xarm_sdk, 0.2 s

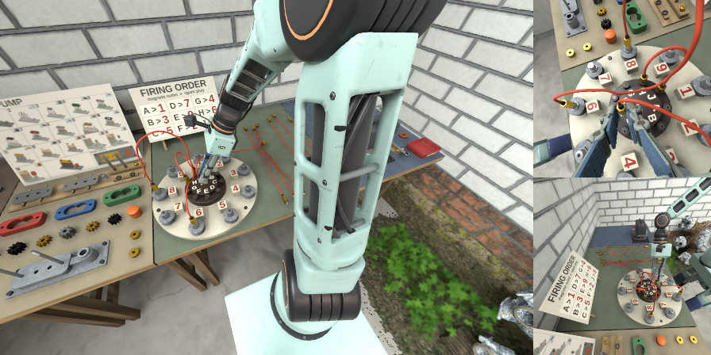R 444 136 128, 4 49 -87, 100 -9 0, 16. Base. Camera -8 105 591, 60 -25 -76, -38 -92 0
arm.set_servo_cartesian([444.2, 135.8, 128.2, -179.8, -29.2, 84.8])
arm.set_gripper_position(97)
base.move(0.0, 0.0, 0.0)

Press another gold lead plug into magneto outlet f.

arm.set_servo_cartesian([435.1, 158.8, 117.9, -179.9, -35.2, 87.9])
arm.set_gripper_position(51)
base.move(0.0, -0.1, 0.0)
